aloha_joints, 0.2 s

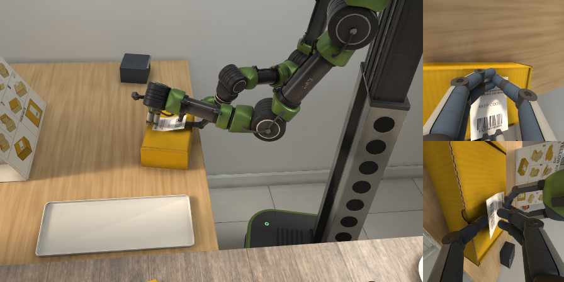R joints -43 2 104 -12 -91 37, 521 63 109, 85 8 -52, 52 5 85, 13, tips 0 -16 146, 12 14 147, -12 14 147. L joints -3 19 81 55 -85 93, 630 64 98, 20 -27 -94, -1 -96 28, 0, tips 0 5 145, 12 -5 146, -12 -3 145. Torso joints 721. Base. Camera 325 1341 1096, 6 -77 -64, -99 -12 5
[-0.055, 0.340, 1.422, 0.962, -1.482, 1.616, 0.00, 0.000, 0.005, 0.145, 0.012, -0.005, 0.146, -0.012, -0.003, 0.145, -0.759, 0.039, 1.807, -0.203, -1.583, 0.641, 0.11, 0.000, -0.016, 0.146, 0.012, 0.014, 0.147, -0.012, 0.014, 0.147, 0.721, 0.000, 0.000, 0.000]

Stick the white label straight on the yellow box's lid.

[-0.056, 0.340, 1.401, 0.963, -1.470, 1.600, 0.00, 0.000, 0.003, 0.144, 0.012, -0.005, 0.146, -0.012, -0.003, 0.145, -0.758, 0.039, 1.806, -0.202, -1.583, 0.640, 0.11, 0.000, -0.016, 0.145, 0.012, 0.014, 0.147, -0.012, 0.014, 0.147, 0.721, 0.000, 0.000, 0.000]
